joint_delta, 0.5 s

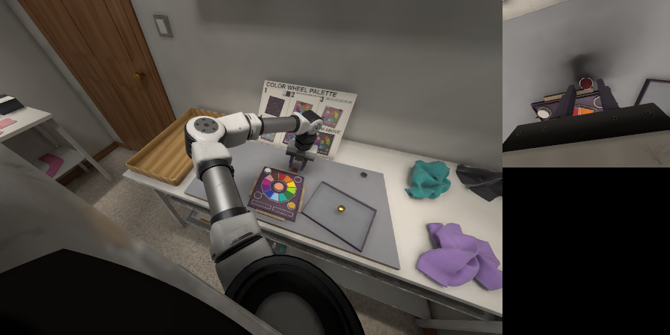R joints -56 99 101 96 82 78 -45, 766 85 810, 0 1 -100, 11 -99 -1, 40. Torso joints 571. Base. Camera 239 36 1360, 59 30 -75, 46 -89 0

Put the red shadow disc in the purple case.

R502490512499511489498500
